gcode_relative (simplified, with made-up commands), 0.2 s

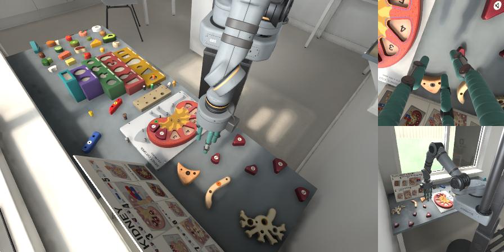R 487 103 80, -1 -3 -100, -74 68 -1, 50. Base. Camera 850 178 653, -56 -22 -80, -43 90 4

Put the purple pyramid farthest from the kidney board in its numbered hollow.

G91 G1 X-1.4 Y34.5 Z-0.1 A-0.3 B-0.2 C14.7 S49.8
